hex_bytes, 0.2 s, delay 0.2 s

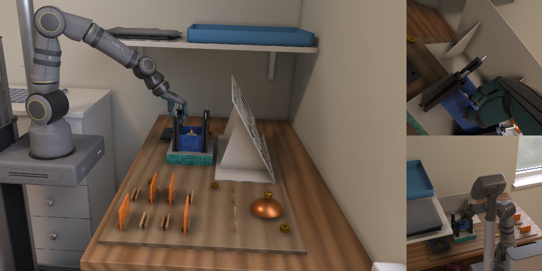R -77 396 1246, 4 100 -2, 100 -4 0, 2, tips 13 32 104, 20 47 105, 6 46 106. Base. Camera 1344, 1 34 94, 100 -3 0

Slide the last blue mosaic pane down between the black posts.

80C7FB893800800800FEF800800800800800800800800800800800800
